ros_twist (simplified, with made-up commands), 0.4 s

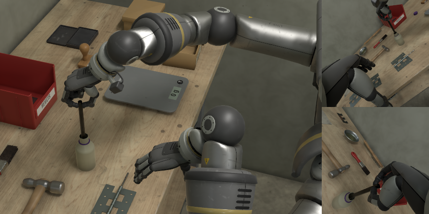R 726 82 193, 7 -5 -100, 96 28 5, 0, tips 15 30 91, 16 46 92, 5 38 53, -8 36 47, -19 35 43. L 462 259 228, 0 0 -100, -100 0 0, 81, tips 13 10 103, 18 -89 104, 3 -90 105, -11 -90 102, -24 -88 86. Camera 281 934 1007, 21 -73 -65, -95 -30 3

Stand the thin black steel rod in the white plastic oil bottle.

right_twist: {linear: {x: -0.001, y: 0.002, z: -0.092}, angular: {x: -0.02, y: 0.00, z: 0.00}}
right_gripper: {position: 0.000}
right_thumb: {thumb_x: 0.000, thumb_y: 0.000, thumb_z: 0.000}
right_index: {index_x: 0.000, index_y: 0.000, index_z: 0.000}
right_middle: {middle_x: 0.000, middle_y: 0.000, middle_z: 0.000}
right_ring: {ring_x: 0.000, ring_y: 0.000, ring_z: 0.000}
right_little: {little_x: 0.000, little_y: 0.000, little_z: 0.000}
left_twist: {linear: {x: 0.000, y: 0.000, z: 0.000}, angular: {x: 0.00, y: 0.00, z: 0.00}}
left_gripper: {position: 0.081}
left_thumb: {thumb_x: 0.000, thumb_y: 0.000, thumb_z: 0.000}
left_index: {index_x: 0.000, index_y: 0.000, index_z: 0.000}
left_middle: {middle_x: 0.000, middle_y: 0.000, middle_z: 0.000}
left_ring: {ring_x: 0.000, ring_y: 0.000, ring_z: 0.000}
left_little: {little_x: 0.000, little_y: 0.000, little_z: 0.000}
